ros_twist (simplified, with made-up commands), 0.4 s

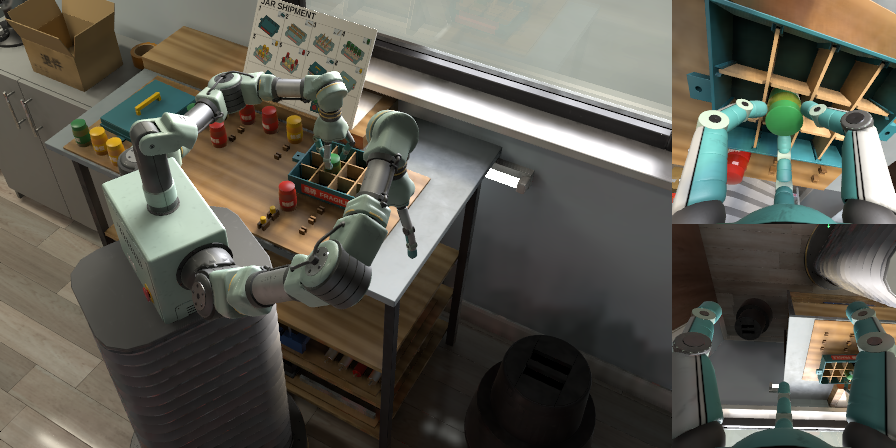R 377 -319 1274, 0 0 -100, 0 100 0, 142, tips 0 -82 147, 71 41 147, -71 41 147. L 569 219 974, 0 0 -100, 97 -25 0, 44, tips 0 30 146, 26 -15 146, -26 -15 146. Base. Camera -235 -1147 2340, 36 60 -72, 85 -53 -2

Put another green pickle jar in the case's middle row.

right_twist: {linear: {x: 0.000, y: -0.001, z: 0.000}, angular: {x: 0.00, y: 0.00, z: 0.00}}
right_gripper: {position: 0.142}
right_thumb: {thumb_x: 0.000, thumb_y: 0.000, thumb_z: 0.000}
right_index: {index_x: 0.000, index_y: 0.000, index_z: 0.000}
right_middle: {middle_x: 0.000, middle_y: 0.000, middle_z: 0.000}
left_twist: {linear: {x: -0.053, y: 0.107, z: 0.049}, angular: {x: 0.00, y: 0.00, z: 0.02}}
left_gripper: {position: 0.069}
left_thumb: {thumb_x: 0.000, thumb_y: 0.029, thumb_z: 0.000}
left_index: {index_x: 0.020, index_y: -0.012, index_z: 0.000}
left_middle: {middle_x: -0.023, middle_y: -0.012, middle_z: 0.000}
cmd_vel: {linear: {x: 0.000, y: 0.000}, angular: {z: 0.000}}
